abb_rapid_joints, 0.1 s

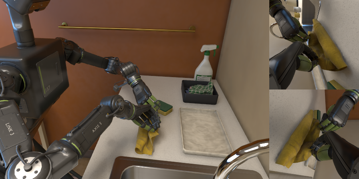R joints 64 43 -70 115 47 -51 -24, 522 -66 983, 67 -6 -74, 9 100 0, 0, tips 13 45 122, 21 56 125, 4 53 124, -12 50 122, -27 51 109. L joints 53 39 -57 116 45 -58 -32, 519 67 983, 68 6 -73, -9 100 1, 0, tips 17 -43 123, 22 -58 126, 4 -57 125, -12 -52 121, -27 -54 109. Torso joints 442. Base. Camera 538 -699 1483, -12 88 -46, 99 14 0
T_ROB_R: MoveAbsJ [63.9,42.7,-70.2,115.5,47.1,-51.2,-24.3], vmax, fine, tool0;
T_ROB_R: g_MoveTo 0.0;
T_ROB_R: Set_thumb [13.4,44.8,122.3];
T_ROB_R: Set_index [20.9,55.7,125.5];
T_ROB_R: Set_middle [4.0,52.9,124.4];
T_ROB_R: Set_ring [-12.3,49.7,121.9];
T_ROB_R: Set_little [-27.2,51.4,109.0];
T_ROB_L: MoveAbsJ [53.0,39.3,-57.3,116.5,45.3,-57.7,-32.0], vmax, fine, tool0;
T_ROB_L: g_MoveTo 0.0;
T_ROB_L: Set_thumb [16.6,-43.3,122.7];
T_ROB_L: Set_index [21.6,-58.1,126.1];
T_ROB_L: Set_middle [4.2,-57.3,124.5];
T_ROB_L: Set_ring [-12.4,-51.8,121.4];
T_ROB_L: Set_little [-27.0,-53.7,109.2];
Set_torso [441.5];
Set_base [0.0,0.0,0.0];

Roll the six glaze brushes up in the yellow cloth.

T_ROB_R: MoveAbsJ [64.0,42.8,-70.2,115.6,47.2,-51.3,-24.3], vmax, fine, tool0;
T_ROB_R: Set_thumb [16.0,49.4,120.9];
T_ROB_R: Set_index [20.3,49.9,123.5];
T_ROB_R: Set_middle [4.0,52.0,124.5];
T_ROB_R: Set_ring [-12.3,50.0,121.9];
T_ROB_R: Set_little [-27.5,51.8,109.0];
T_ROB_L: MoveAbsJ [53.0,39.3,-57.2,116.5,45.4,-57.7,-32.0], vmax, fine, tool0;
T_ROB_L: Set_thumb [17.5,-60.0,115.5];
T_ROB_L: Set_index [20.3,-43.2,120.1];
T_ROB_L: Set_middle [4.1,-52.5,122.4];
T_ROB_L: Set_ring [-12.4,-52.0,121.4];
T_ROB_L: Set_little [-27.0,-54.4,109.2];
Set_base [-0.1,-0.1,0.0];
